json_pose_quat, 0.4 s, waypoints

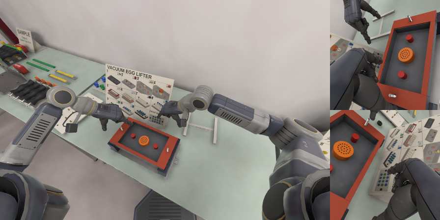R 444 -19 153, 0 0 -100, 45 90 0, 72, tips 15 -12 123, 15 106 124, 6 44 74, -10 41 66, -22 40 59. L 396 212 184, 0 0 -100, -24 97 -1, 72, tips 15 12 123, 15 -106 124, 6 -44 75, -10 -41 66, -21 -39 59. Base. Head 0 52. Camera 109 1 675, 61 0 -79, 0 -100 0
{"right": {"position": [0.444, -0.019, 0.153], "rotation": [0.002, 0.229, 0.973, -0.001], "gripper": 0.072, "thumb": [0.015, -0.012, 0.123], "index": [0.015, 0.106, 0.124], "middle": [0.006, 0.044, 0.074], "ring": [-0.010, 0.041, 0.066], "little": [-0.022, 0.040, 0.059]}, "left": {"position": [0.396, 0.212, 0.184], "rotation": [0.002, -0.118, 0.993, -0.003], "gripper": 0.072, "thumb": [0.015, 0.012, 0.123], "index": [0.015, -0.106, 0.124], "middle": [0.006, -0.044, 0.075], "ring": [-0.010, -0.041, 0.066], "little": [-0.021, -0.039, 0.059]}, "base": [0.000, 0.000, 0.000], "head": [0.000, 0.909]}

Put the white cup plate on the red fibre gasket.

{"right": {"position": [0.444, -0.022, 0.153], "rotation": [0.002, 0.229, 0.973, 0.000], "gripper": 0.071, "thumb": [0.015, -0.011, 0.123]}, "left": {"position": [0.396, 0.208, 0.185], "rotation": [0.002, -0.118, 0.993, -0.001], "gripper": 0.071, "index": [0.016, -0.106, 0.124], "middle": [0.006, -0.043, 0.075]}, "base": [0.000, 0.021, 0.003], "head": [-0.001, 0.907]}
